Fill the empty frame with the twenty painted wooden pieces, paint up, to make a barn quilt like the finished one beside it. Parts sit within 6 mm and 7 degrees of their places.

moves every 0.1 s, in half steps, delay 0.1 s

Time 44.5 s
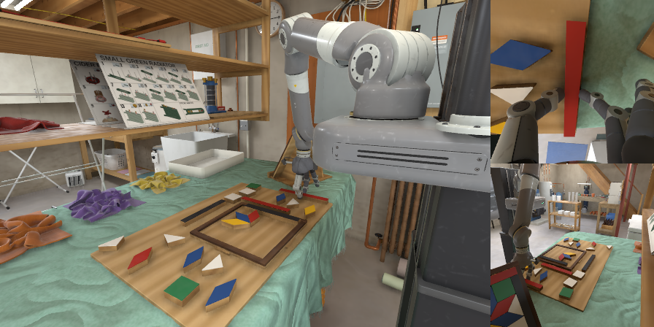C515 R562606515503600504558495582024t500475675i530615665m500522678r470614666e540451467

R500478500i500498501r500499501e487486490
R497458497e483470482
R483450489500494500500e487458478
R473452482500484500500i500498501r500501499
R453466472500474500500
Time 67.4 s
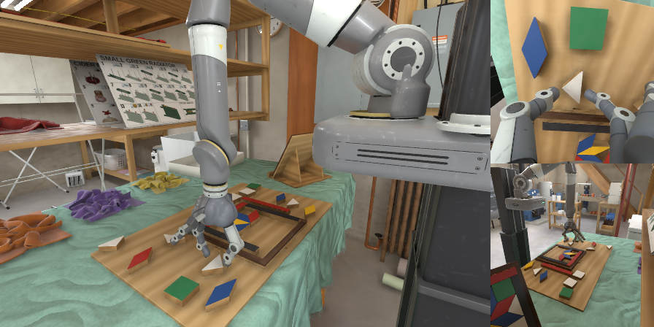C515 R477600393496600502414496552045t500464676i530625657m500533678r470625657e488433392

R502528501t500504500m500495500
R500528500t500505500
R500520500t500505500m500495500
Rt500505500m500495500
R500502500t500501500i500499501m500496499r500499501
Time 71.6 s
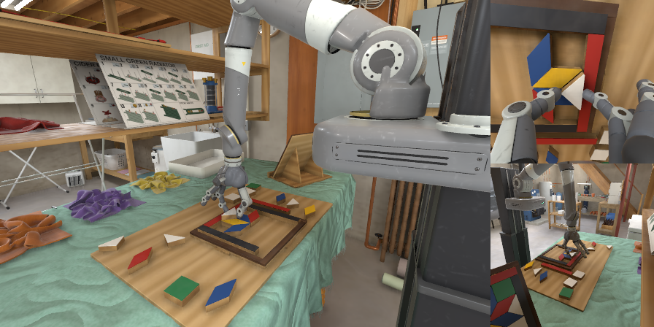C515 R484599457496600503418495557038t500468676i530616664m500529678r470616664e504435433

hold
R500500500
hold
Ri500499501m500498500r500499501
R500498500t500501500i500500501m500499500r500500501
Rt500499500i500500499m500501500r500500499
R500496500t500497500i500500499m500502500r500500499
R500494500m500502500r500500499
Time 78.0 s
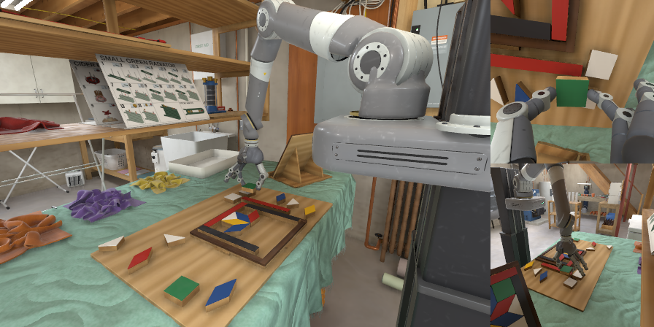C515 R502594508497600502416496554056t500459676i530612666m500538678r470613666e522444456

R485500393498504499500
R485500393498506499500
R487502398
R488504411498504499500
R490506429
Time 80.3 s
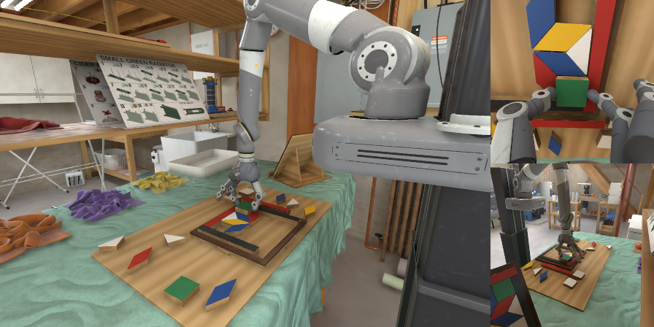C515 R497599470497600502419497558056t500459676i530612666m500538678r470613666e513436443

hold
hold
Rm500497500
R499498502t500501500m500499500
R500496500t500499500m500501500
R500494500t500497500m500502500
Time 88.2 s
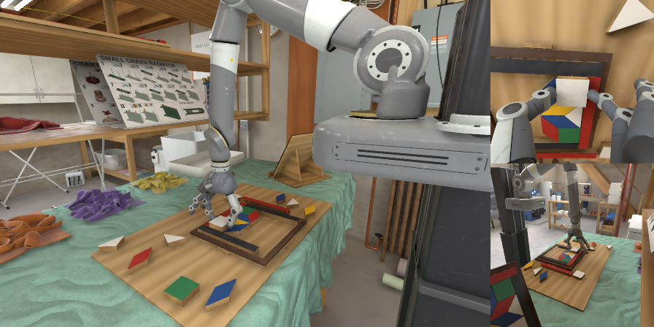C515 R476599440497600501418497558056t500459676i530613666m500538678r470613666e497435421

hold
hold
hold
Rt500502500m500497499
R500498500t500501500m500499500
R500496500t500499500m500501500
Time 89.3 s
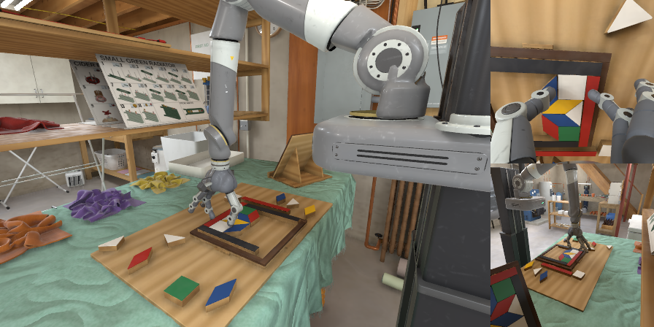C515 R475596440497600501418497557055t500459676i530618662m500537678r470618663e497432419

R445492460500478500500t500502500m500498500e473502444
R432496449502474501500t500499501m500506502e466508435
R426498442502472501500e469512438
R426500444500470500500e472514446
R425500446500470500500e475516449
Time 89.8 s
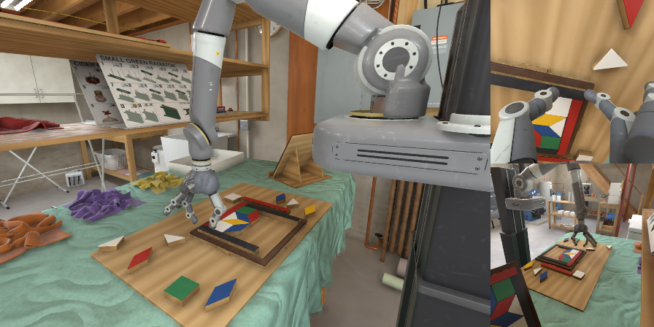C515 R460595428496600501408496540046t500464676i530624657m500533678r470625657e491433406

R423500445502470501500e478518452
R424500443501470503500e481518456
R426500444499472502500e482520460
R426502444499472502500
R427504447501470503500
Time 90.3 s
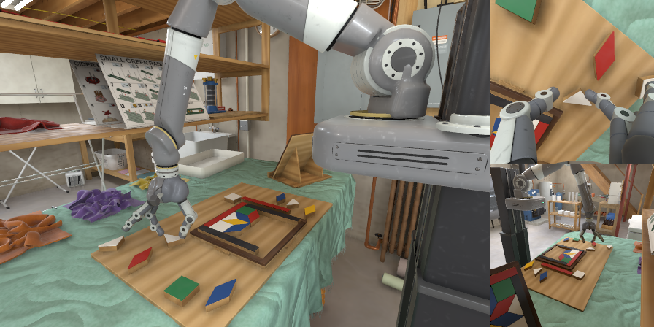C515 R439595413496600500401496512046t500464676i530625657m500534678r470625657e484439393

R437510453501474503500
R448512462499480502500
R465514475499488502500
R481516488499494502500
R493514495
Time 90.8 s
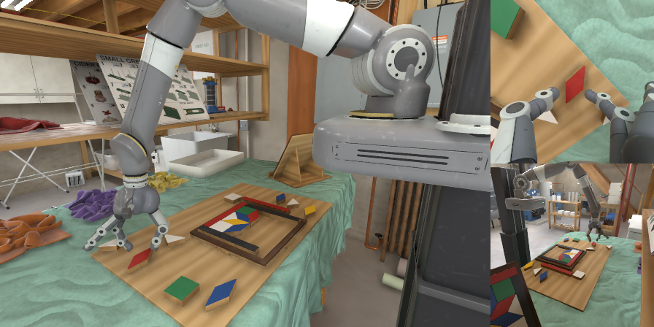C515 R423598401495600500401495490046t500464676i530625657m500534678r470625657e480447386

R498512499500498500500
hold
hold
hold
hold
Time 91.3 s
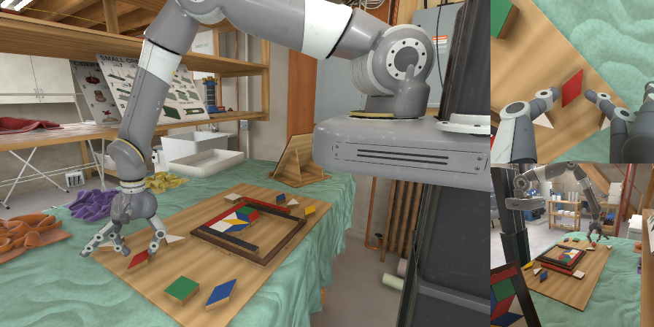C515 R422600400495600500401495488046t500464676i530625657m500534678r470625657e479449386

R501514498
R501528498t500504500m500496500
R501530498t500505500m500495500
R500522500t500505500m500495500
Rt500505500m500495500
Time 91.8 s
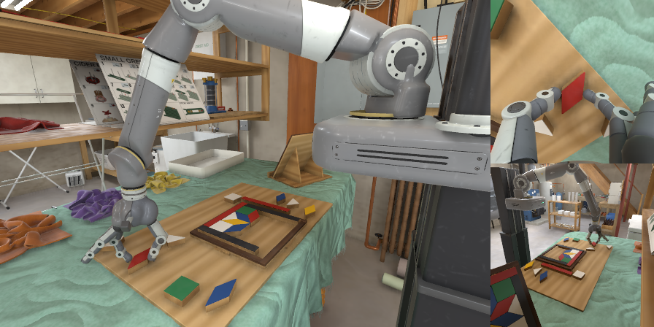C515 R422606400495600499401495488040t500467676i530625657m500530678r470625657e478453387

R502502501t500501499m500498499
Rt500501499i500496503m500497499r500498502
Ri500494505r500497503
Rr500496503
Rt500502500i500496503r500497503
Ri500496503r500498502
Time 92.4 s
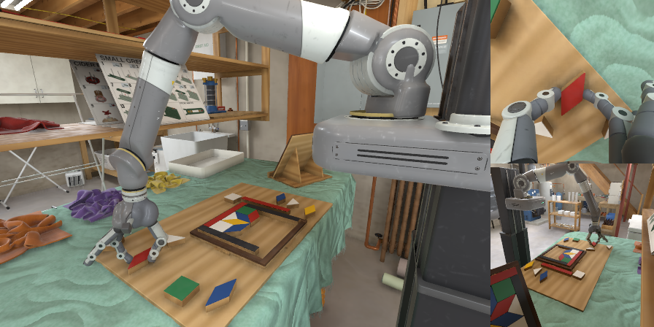C515 R422606400495600499401495489039t500468676i530620661m500530678r470622660e477454387

Rr500496503
Ri500498502r500498501
R500496500
R500478500
R504458501
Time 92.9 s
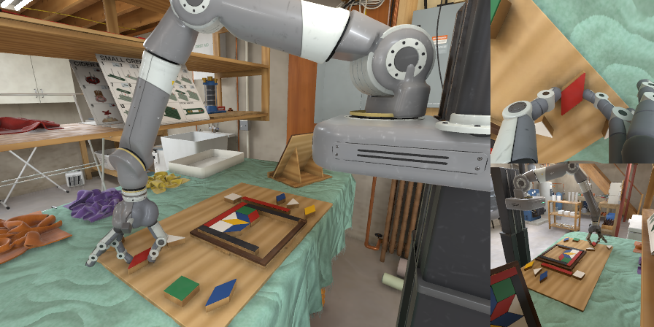C515 R422605400495600499401495489039t500468676i530616664m500530678r470613666e478452387

R520450508
R543454515500498500500
R568466525
R586480533
R593492537
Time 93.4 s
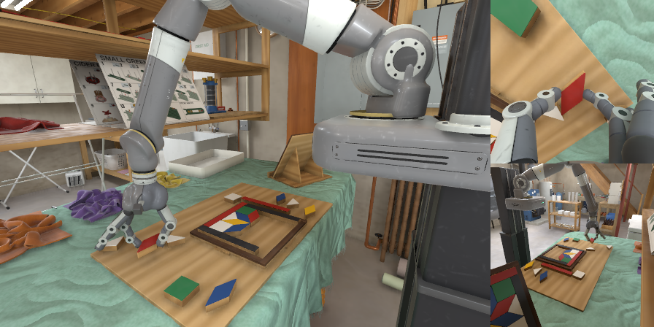C515 R431595403494600500401494488039t500468676i530616664m500530678r470613666e483440390

R593498536498498499500
R593500536
R593500536501498498500
R593500537
R593500536
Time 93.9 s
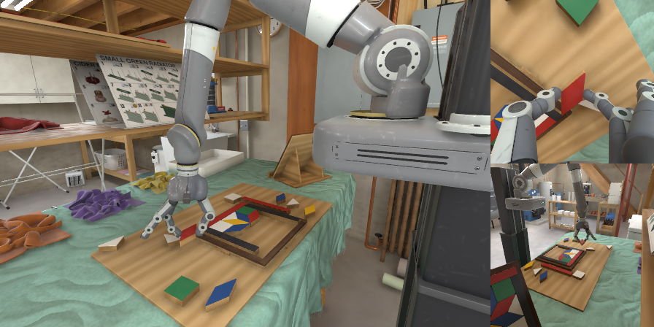C515 R457594414494600499401494486039t500468676i530616664m500530678r470613667e491431403

R593500536499498497500
R593500536
R593502536
R592502535500498500500
R581504530
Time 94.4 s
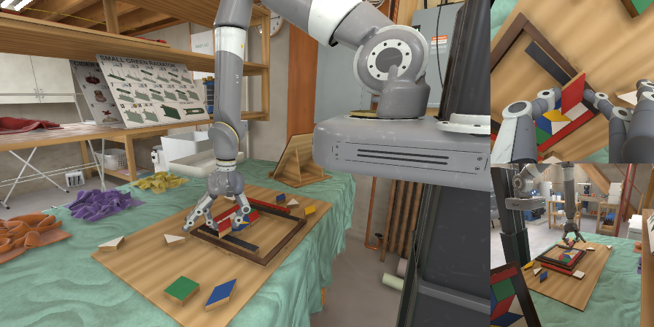C515 R483594424495600499401495485039t500468676i530616664m500530678r470613667e501427420

R563508525
R541510516
R525508508501500498500
R511508504
R504510501
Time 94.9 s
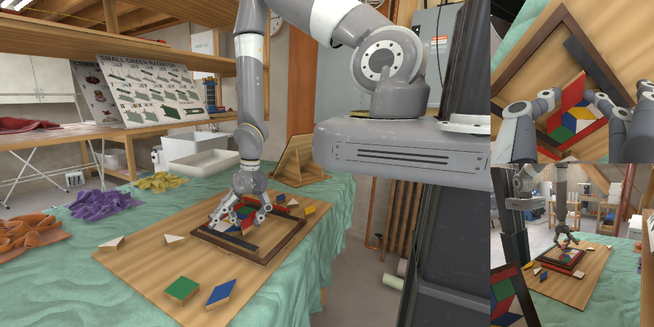C515 R499596429495600499401495484039t500468676i530616664m500530678r470613667e508428431

R499510502
R497508501
hold
hold
hold
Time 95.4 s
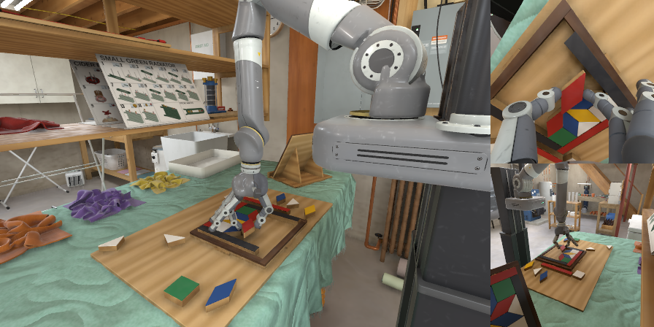C515 R499598430495600499401495484039t500468676i530616664m500530678r470613667e507430431

R500502500500498500500
R500506500
R500516500500498500500
R500526500
R500524500
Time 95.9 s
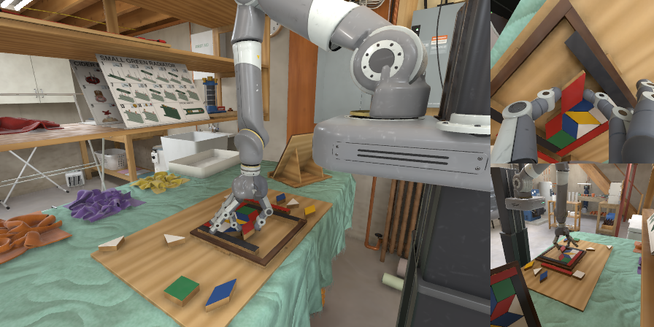C515 R499600430495600499402495482039t500468676i530616664m500530678r470613667e506432432

R499516502
R499508502
R499502502
hold
hold
R500500500t500501500m500499500r500503498
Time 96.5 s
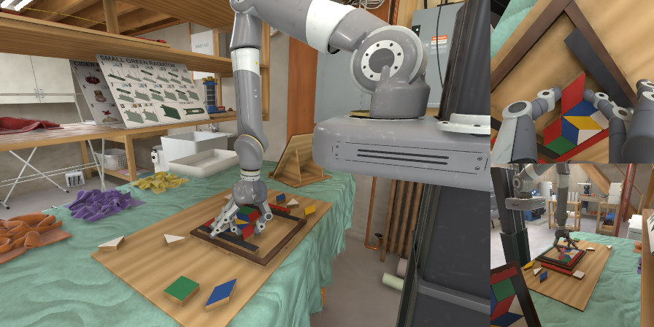C515 R498604430495600499402495482039t500468676i530616664m500530678r470613667e504436434

R500502500t500501500m500499500r500501500
R500500500t500498500m500502500
R500494500t500497500m500503500
R500476500m500502500
R501462503500502500500t500498500i500502498m500502500r500501499
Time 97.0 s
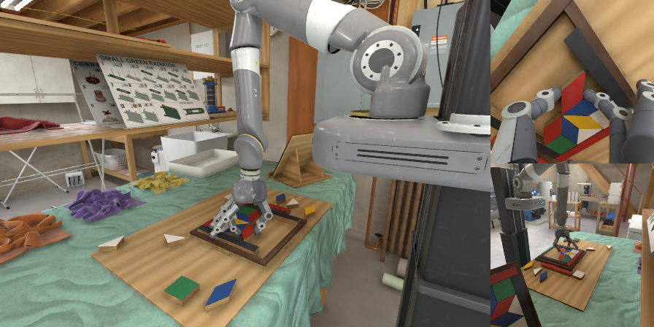C515 R498601430495600499402495482043t500466676i530616664m500532678r470613666e505434433

R510464519500508500500i500505496r500507495
R522474541500516500500t500499500i500507495r500509493
R535484568500524500500i500506495r500508493
R543492586500532500500i500504497r500505495
R546496594500536500500i500502498
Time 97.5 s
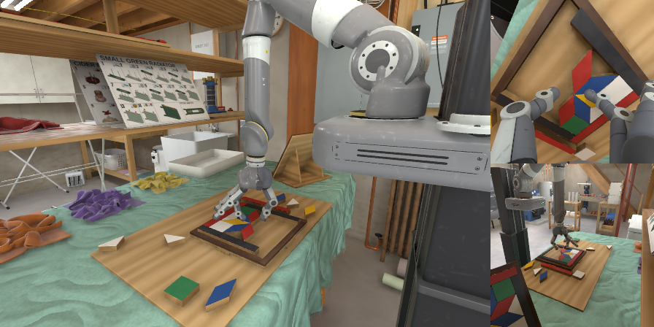C515 R504595441495600500400495497045t500465676i530622659m500533678r470621660e514428437

R548498595500536500500r500503497
R548500595500534500500r500503497
R546500594500534500500i500504497r500503497
R546500594500536500500i500503497r500503497
R546500594502536501500i500504496r500503497
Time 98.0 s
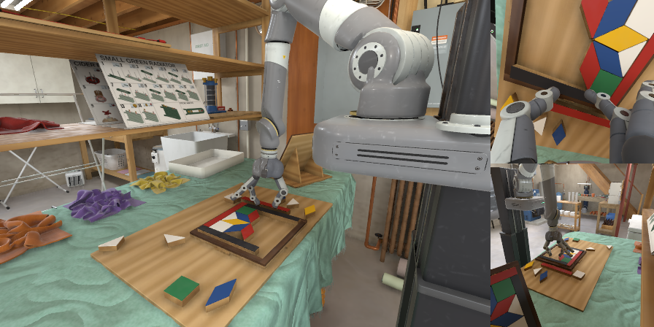C515 R517595468495600501405495531046t500464676i530623659m500533678r470617663e531429451

R547500592502534501500i500501499
R547500592500534500500r500505496e533516524
R548502595500534500500r500506495
R545506591500534500500
R540510578502530501500r500505496
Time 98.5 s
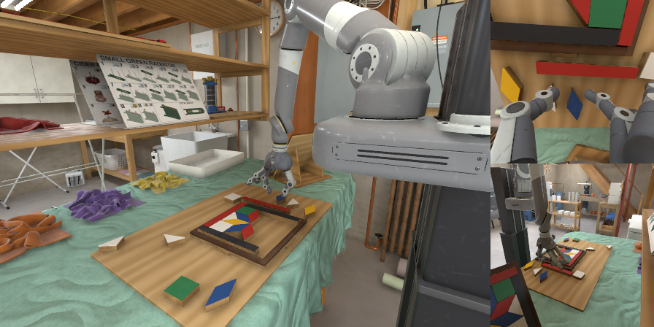C515 R530595494496600503421495561046t500464676i530625657m500533678r470618663e543433459

R532512565502522501500r500505496
R521514543503514499500r500505496
R512516524501510498500r500503497
R504514510
R500510500r500502498
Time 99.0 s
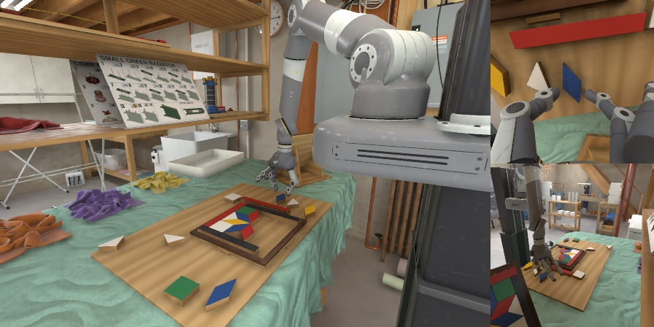C515 R537599508497600503433495574046t500464676i530624657m500533678r470623658e546440464

R498506499
R498502499
hold
hold
R500514500
R500528500502498501500t500505500m500495500
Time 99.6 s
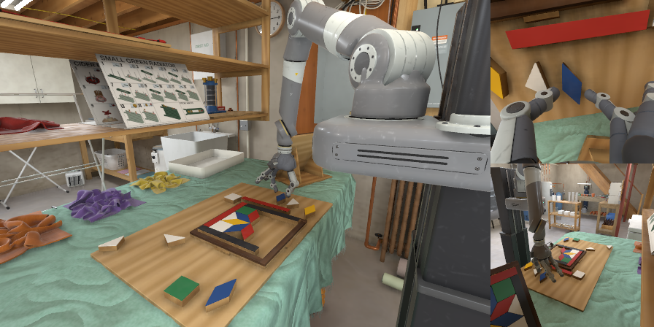C515 R537601508497600504432495574046t500464676i530624657m500533678r470625657e546442465

R500528500
R500520500t500505500m500495500
R500510500t500505500m500495500
Rt500502499i500499501m500496499r500499501
Ri500496504r500496504
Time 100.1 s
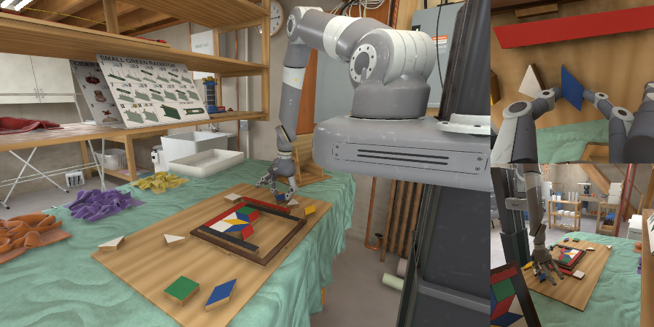C515 R537606508496600504432494573038t500468676i530624657m500530679r470625657e546446467

Ri500494505r500494505
Ri500495504
hold
Ri500497502r500497502
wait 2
R500478500
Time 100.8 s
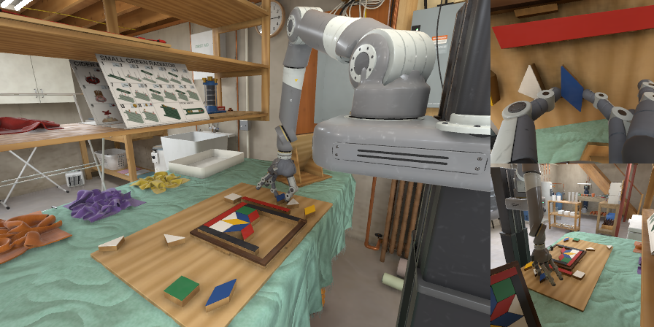C515 R537606508496600505432494573038t500468676i530617663m500529678r470617663e546446467

R500456496
R493448480500506500500
R484454459498514499500
R470468434498520499500
R463482414500524500500
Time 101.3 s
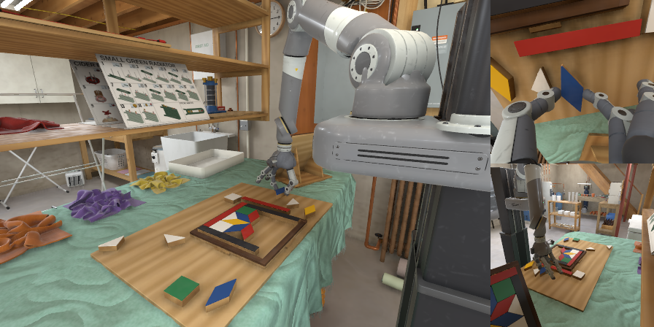C515 R535596503497600504436494576038t500468676i530616664m500529678r470616663e545436461

R463492405500528500500
R462496407500528500500
R462500407500528500500
R462502407498526499500
R460502406498526499500
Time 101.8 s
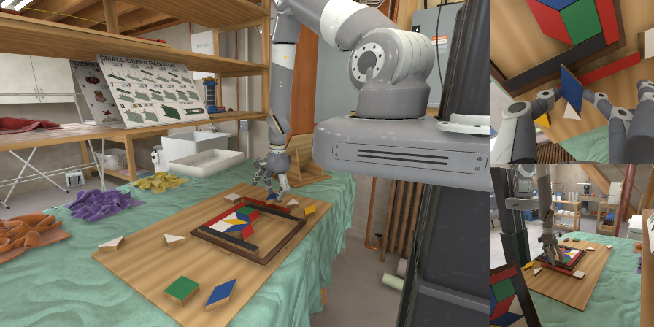C515 R525594478498600506458494590038t500468676i530616664m500529678r470616663e533428452

R461502409498526499500
R469504421500522500500
R476506436500518500500
R483508456498512499500
R488508476498506499500
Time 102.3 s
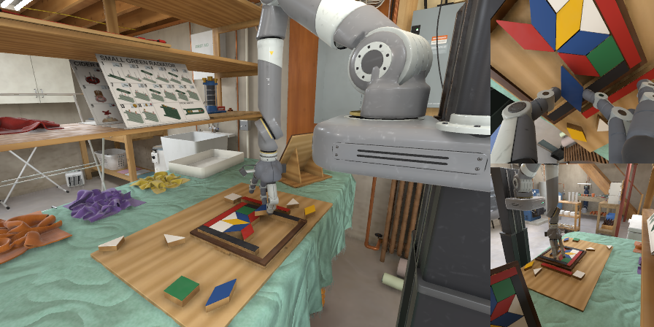C515 R516594455499600506480494598038t500468676i530616664m500529678r470616664e523427444

R496510490499504502500
R499510497
R501508503
R499506502
R498504499
